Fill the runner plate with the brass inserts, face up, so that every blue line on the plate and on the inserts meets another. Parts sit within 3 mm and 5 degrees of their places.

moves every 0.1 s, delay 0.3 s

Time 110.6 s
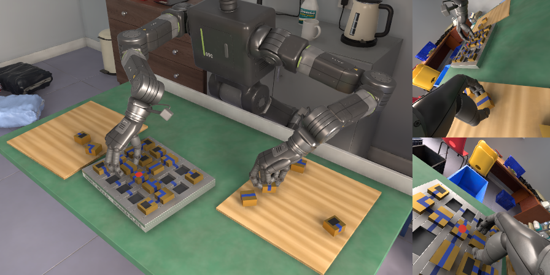C534 R442665459500600500429500429039t515520624i523573625m506574625r490543556l478542551e436614553 L540668445499600500600501502029t516475624i524430625m507430625r490460561l479460555e618625497

R495457518500498500500t500501500r500500504l501498503e482476512 L496480502499498500500t501482495i499509498m499510497l500499498
R490458531500497500500r500499504l501498506e470475521 L480473506499492500500t501485496i499508498m500509497
R488465542500497500500r500498507l500500504e463479529 L462471511500486499500t501483496i499509498r499499499l500499499
R485474550500497500500t500501500l500500502 L447476514500481500500t501479494i499510497m500511496l500499499
R484481553500497499500r500499504l500500502 L441486515500478500500t502474492i499512497m500513495r499499499
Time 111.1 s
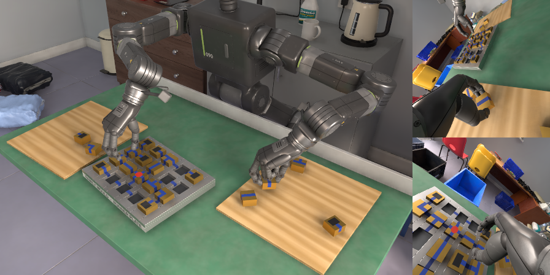C534 R441652463500600500431500428039t515519624i523573625m506573625r490542559l478540553e432609556 L539664445500600500600500504031t515476624i524430625m506430625r490459557l479459552e618625497

R484487555501497499500i501501500r500500502 L440494516500477500500t502472491i499514497m499514495r500498499
R485490555501497499500 L440496516500477501500t503469489i498515496m499516494e463454472
R485494556501497500500r500500501l500500502 L439498516500476501500e451453471
R484496555501497500500 L439498516499477501500t503471490e441454473
R485498552501497500500e477499545 L442498515499480501500t503472491i498514496m500515495e436460477
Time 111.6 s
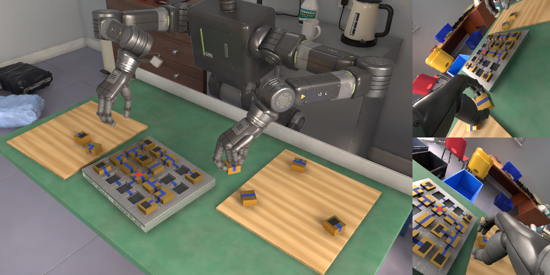C534 R434642485500600499434499425038t515520624i523573625m506573625r490540565l478540557e412602574 L515656451501600500594499534030t515476624i524430625m507430625r490458556l478458551e609609487

R487499546l501499501 L450500513499483501500t503473491i499513496m500514495
R491500534 L464503510500487501500t502475492i499512497m499513496
R495502521501499499500 L480505506500492501500t502476493i499511497m499512496
R499502509 L492504502t502478493
Lt502479494i499510497m500511496
